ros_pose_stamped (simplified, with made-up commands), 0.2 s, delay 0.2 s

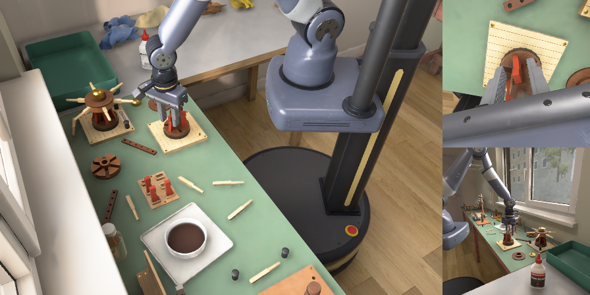R 461 125 80, -1 0 -100, 87 -49 -1, 33. Base. Camera 302 968 833, 1 -70 -72, -100 -2 1
pose: {position: {x: 0.4613, y: 0.1248, z: 0.0796}, orientation: {x: -0.864, y: -0.504, z: 0.002, w: 0.003}}
gripper: {position: 0.0332}
base: {forward: 0.0000, left: 0.0000, turn_left: 0.000}

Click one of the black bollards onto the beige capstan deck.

pose: {position: {x: 0.4520, y: 0.1480, z: 0.1136}, orientation: {x: -0.852, y: -0.523, z: 0.002, w: 0.003}}
base: {forward: 0.0000, left: 0.0001, turn_left: 0.000}
